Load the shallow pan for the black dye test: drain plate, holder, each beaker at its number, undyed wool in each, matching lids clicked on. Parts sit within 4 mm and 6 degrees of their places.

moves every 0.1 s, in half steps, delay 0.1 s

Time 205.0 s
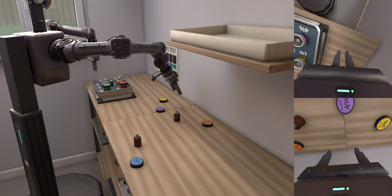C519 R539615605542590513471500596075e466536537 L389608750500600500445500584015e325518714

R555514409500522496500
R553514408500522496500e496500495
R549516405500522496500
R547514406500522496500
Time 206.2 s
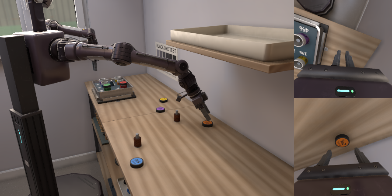C519 R572631546549587491519500598075e468543540 L389608750500600500445500584015e326518714

hold
hold
R496496500
hold
R494496501
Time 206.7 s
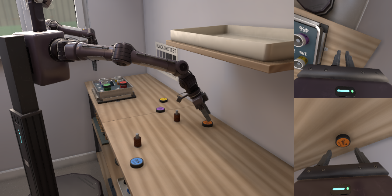C519 R572631546549587490519500598075e468544541 L389608750500600500445500584015e325518714

R493496503
hold
R496496500
hold
hold
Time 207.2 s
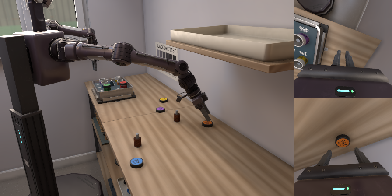C519 R572630547549587490519500598075e468543540 L389608750500600500445500584015e326518714

R496510502
R496524502
R498532501
R496536502e506518528
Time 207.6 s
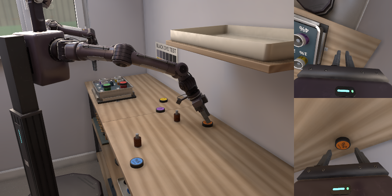C519 R572633547549587490519500598075e468545541 L389608750500600500445500584015e325518714

R496526502502500499500e506512523
R496510500
R495502498
hold
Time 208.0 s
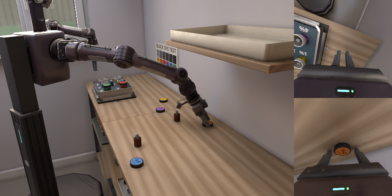C519 R572640547549587491519500598075e469547544 L389608750500600500445500584015e325518714

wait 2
R497496499500500500460
R497496499500500500460
R496496500500500500460
hold
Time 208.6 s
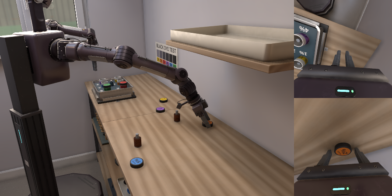C519 R572640547549587491519500598075e469547545 L389608750500600500445500584015e325518714

R496496500499500498460
R496496500499500498490
R496490500500500500490
R496480500500500500490
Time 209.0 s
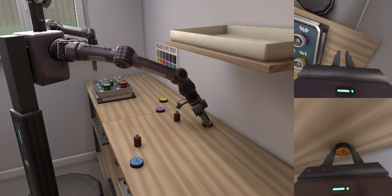C519 R572640547549587491519500598053e469547544 L389608750500600500445500584015e325518714

R489468514500498500500
R478462539500492500500
R466460561500486500500
R458464581500482500500
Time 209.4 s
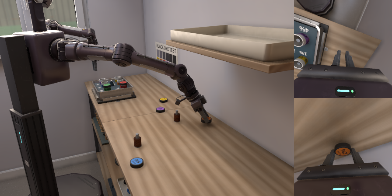C519 R570634551549587492516500599053e468543540 L389608750500600500445500584015e325518714

R454470591500482500500
R453474594500480500500
R453476594500480500500
R452478592500482500500e504488509 Le508500499
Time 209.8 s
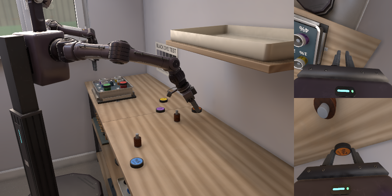C519 R560628570550586499502500600053e465540534 L389608750500600500445500584015e326518714

R449478591501480502500
R447478592501480502500
R447480590500480500500
R447480590500480500500
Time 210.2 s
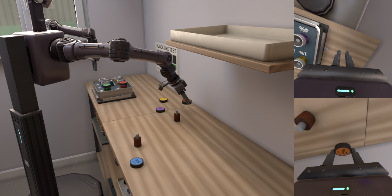C519 R549623591549587507487500599053e466538535 L389608750500600500445500584015e326518714

R444480589500482500500
R441482588500482500500e510490533
R439482587502480499500e517486536
R436482586500480500500
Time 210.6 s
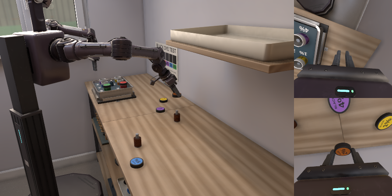C519 R537619611548587514472500596053e468537539 L389608750500600500445500584015e326517714

R435484584500480500500
R433484583501480502500
R432484582500480500500
R431484580500480500500e511484552
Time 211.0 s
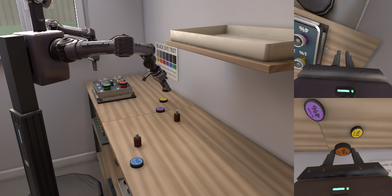C519 R523616630545587521458500591053e470535546 L389608750500600500445500584015e326518714

R428484579500480500500
R427484577500480500500
R424488574501480502500
R424488574503480501500
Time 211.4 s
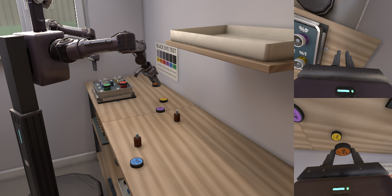C519 R508613648542587528444500583053e472533557 L389608750500600500445500584015e326518714

R423486572502482499500e502490563
R420488570500482500500e499486564
R419488568500480500500e497492570
R419490568500480500500e493494567
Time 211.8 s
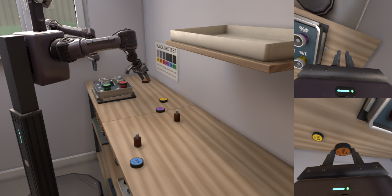C519 R490611665537587534433500574053e472531569 L389608750500600500445500584015e326518714

R418490566500480500500e489492569
R417490564500480500500
R414492563501482502500
R414494561501482502500
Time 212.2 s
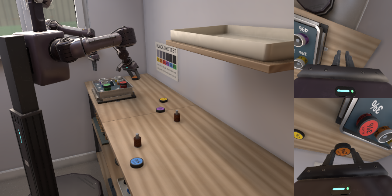C519 R472609680531587539422500562053e470529584 L388608751500600500445500584015e325518714

R414498561502480499500e475498571
R416498562502480499500
R424504555500482500500
R440514543500486500500
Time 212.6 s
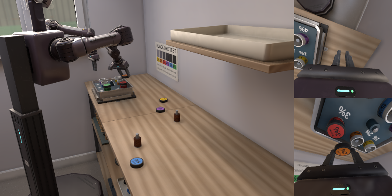C519 R453608695525587543414500550053e465529599 L388608751500600500445500584015e325517714

R463516526500490500500
R486508508
R499502498
hold
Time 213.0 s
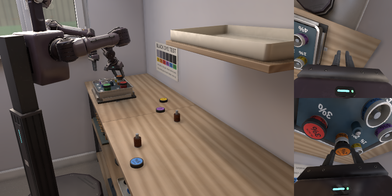C519 R444611702522587545410500543053e461531606 L388609751500600500445500584015e325517714

hold
hold
hold
hold
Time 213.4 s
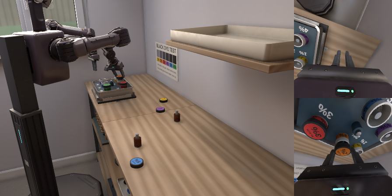C519 R444611701522587545410500544053e461531606 L388608751500600500445500584015e325517714

R500500496
R501500493
hold
hold
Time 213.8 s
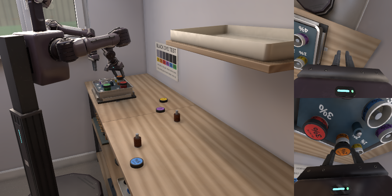C519 R444612701522587545410500544053e461531606 L388609751500600500445500584015e325517714

R501498497
hold
R501500497
R499504498
R499512498
R499524498e496508506
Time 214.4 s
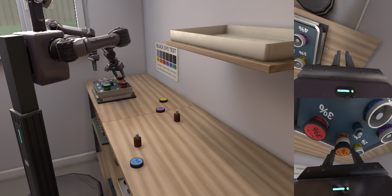C519 R444612701522587545410500544053e461532606 L388609751500600500445500584015e325517714

R501532497
R501526497
R501518497
R500520496
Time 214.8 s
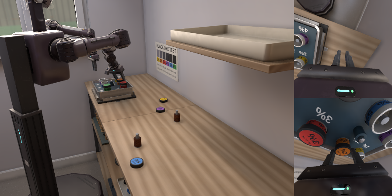C519 R444618701522587545410500544053e461534607 L388608751500600500445500584015e325518714

R501524497
R501526497
R500520496
R500500496498500501500
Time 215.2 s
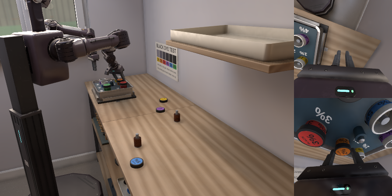C519 R444618701522586546410500544053e461534607 L388608750501600500445500584015e326518714

R500484496
R500482496
R498484495
hold
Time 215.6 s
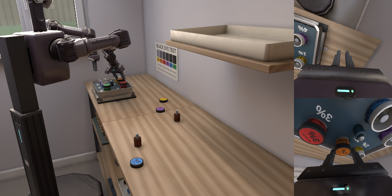C519 R445616702522587545410500544052e461533606 L389609751500600500445500584015e326518714

hold
hold
hold
hold
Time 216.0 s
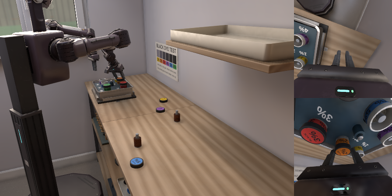C519 R444615701522587545410500544052e461533606 L388608751501600500445500584015e325518714

hold
R499508498
R499516498
R499512498
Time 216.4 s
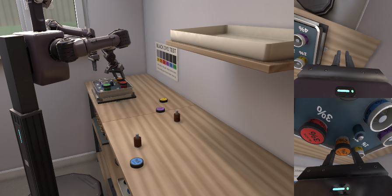C519 R444616701522587545410500544052e461534606 L388609751500600500445500584015e325518714

hold
hold
R499500498500500500523
Re495494504
hold
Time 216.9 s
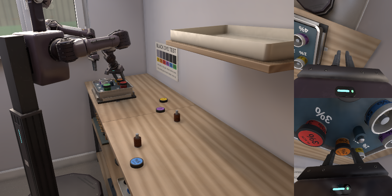C519 R444618702522587545410500544052e461534607 L388608751500600500445500584015e325518714

hold
hold
hold
hold
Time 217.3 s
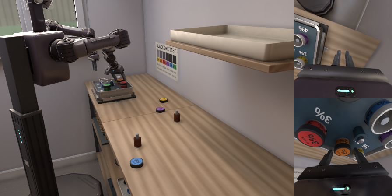C519 R444618702522587545410500544075e461533607 L388608751500600500445500584015e325518714

R500498496
R500488496
R501470497
R508460488
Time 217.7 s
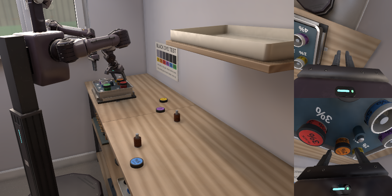C519 R444617701522587545410500544075e461533607 L388608751500600500445500584015e325518714

R521464464496498502500
R538476439495494504500
R553488419493494503500e535492423
R562498408491494504500e531492418
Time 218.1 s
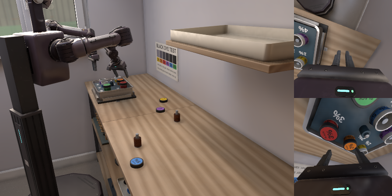C519 R451610692519588543409500541075e465530598 L388609751500600500445500584015e325518714

R562502408491494504500e526494411
R560506409493494503500e520502409
R560508409493494503500e514506415
R560510409490492502500e507506420
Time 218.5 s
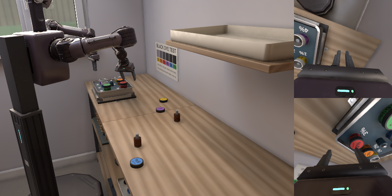C519 R464611672515591539407500537075e471529578 L388608751500600500445500584015e325518714

R559514407490492502500e502508427
R558514410493494503500e497510427
R560514409493494503500e493510433
R560516409490494502500
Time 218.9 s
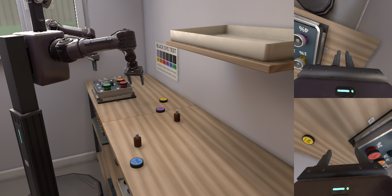C519 R478614652511594534405499532075e472530558 L389608750500600500445500584015e326518714

R560518409490494502500
R558520410492494501500
R558522410492494501500
R558522410490494502500
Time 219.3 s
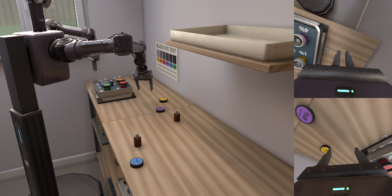C519 R492618632507596528404500527075e469533544 L389608750500600500445500584015e326518714

R559524412490494502500e491502476
R557528413492494501500
R558530414491494500500
R547534426491494500500
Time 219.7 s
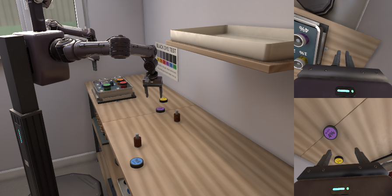C519 R504623615505597523403499523075e466535536 L389608750500600500445500584015e326518714

R532536446494496501500
R518528468496498500500
R506510489
hold
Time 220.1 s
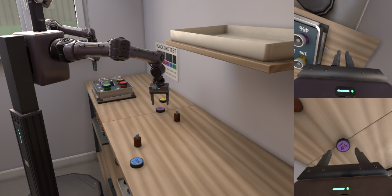C519 R512631602503598518402500519075e466537535 L389608750500600500445500584015e326518714

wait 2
R497498499
hold
R496498502
hold
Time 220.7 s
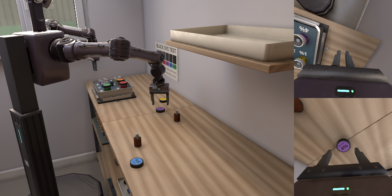C519 R512631602504598518402500519075e466537535 L389608750500600500445500584015e326518714

hold
hold
R495512502
R493526503498498501500
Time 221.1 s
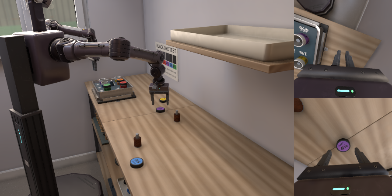C519 R512631602504598518402500519075e466537535 L389608750500600500445500584015e326518714

R495534502
R498534501
R497526499
R497512499
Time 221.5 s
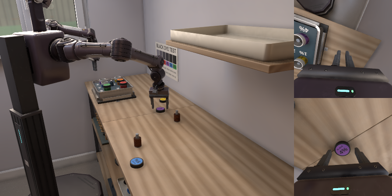C519 R512639603503599517402500518075e467539538 L389608750500600500445500584015e326518714

R497502499
hold
R497498499
hold
R497498499500500500460
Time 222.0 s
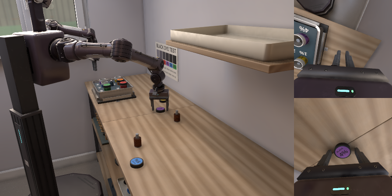C519 R512641603503599517402500518075e467539538 L389608750500600500445500584015e326518714

R497498499500500500460
R497498499500500500460
hold
R498498501499500498460
R498498501499500498460
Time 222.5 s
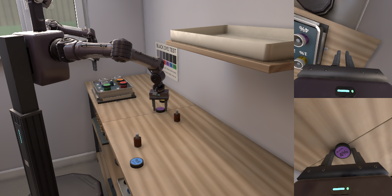C519 R512641603503599517402500518054e467539538 L389608750500600500445500584015e326518714

R497498499500500500490
R497498499500500500490
R497496499500500500490
R497486499
R495472502
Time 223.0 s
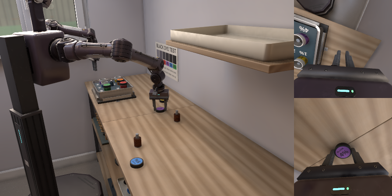C519 R512640603503599517402500518054e467539538 L389608750500600500445500584015e326518714

R481458517e500484504
R465448534500498500500
R448448554500494500500
R436454567500494500500
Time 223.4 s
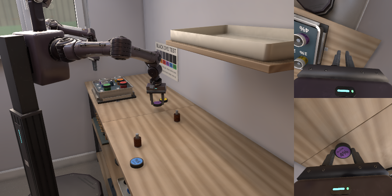C519 R507631608503598517402500517054e467536537 L389608750500600500445500584015e326517714

R431460571500496500500
R429464572500496500500e514482544
R428468573500494500500e515482552
R428470574500494500500e515482557
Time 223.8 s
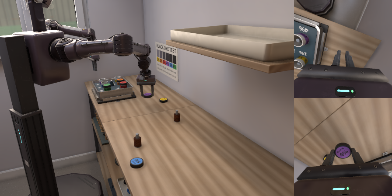C519 R492623624503599517401501513054e469534543 L389609750500600500445500584015e326518714

R428472574501494502500e514484564
R428474574501494502500e511484568
R428476573500496500500e508486575
R427476575500496500500e505486579
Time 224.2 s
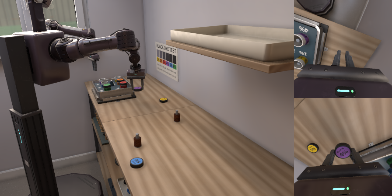C519 R478618639501599517400500510054e471530556 L389608750500600500445500584015e326518714

R427478575500494500500e501486583
R428478574502494499500e494484584
R428480574503496501500
R428480574501496502500
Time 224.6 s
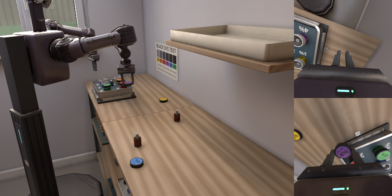C519 R460612658501599517400500505054e471526573 L389609751500600500445500584015e326518714

R426482573500494500500
R426486573500494500500e471490590
R428486574502494499500e464490589
R428486574502496499500e458494587
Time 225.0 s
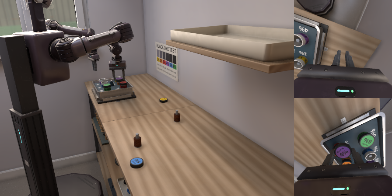C519 R444609675500599517400500501054e466524592 L388608751500600500445500584015e326518714

R428488573501496502500
R428490573501494502500
R430494574502494499500
R428496574502496499500
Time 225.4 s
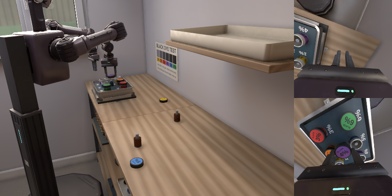C519 R427607692499599517400500497054e456523611 L388609751500600500445500584015e325517714

R428500573500496500500e420504576
R432508568502494499500e419508568
R447518553e432518553
R465526534503498501500
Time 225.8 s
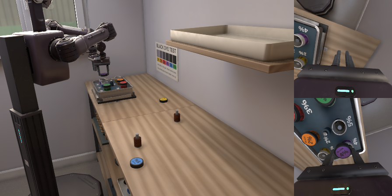C519 R412608709499599517400500494054e440524627 L388609751500600500445500584015e325518714

R485520516501498502500
R498510501
hold
hold
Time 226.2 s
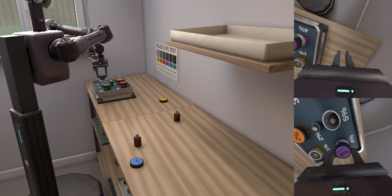C519 R409612713498599517400500493054e433528632 L389608751500600500445500584015e326517714

hold
hold
hold
R502498495
R501498493
